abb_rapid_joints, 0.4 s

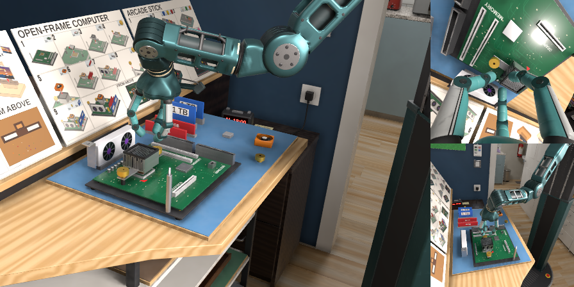R joints 0 29 70 -40 -106 -74, 542 -73 122, 12 -2 -99, 38 92 2, 28, tips 0 -22 153, 19 11 152, -20 11 152. Torso joints 825. Base. Camera 478 946 563, -8 -91 -41, -100 5 7
MoveAbsJ [0.3,29.5,70.1,-39.6,-106.4,-74.4], vmax, fine, tool0;
g_MoveTo 28.2;
Set_thumb [0.0,-22.2,152.6];
Set_index [19.2,11.1,152.5];
Set_middle [-19.7,11.4,152.3];
Set_torso [824.7];
Set_base [0.0,0.0,0.0];

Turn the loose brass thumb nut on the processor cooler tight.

MoveAbsJ [-4.0,25.7,76.8,-41.9,-97.5,-83.7], vmax, fine, tool0;
g_MoveTo 28.4;
Set_thumb [0.0,-22.4,152.6];
Set_index [19.6,11.2,152.6];
Set_middle [-20.0,12.0,152.1];
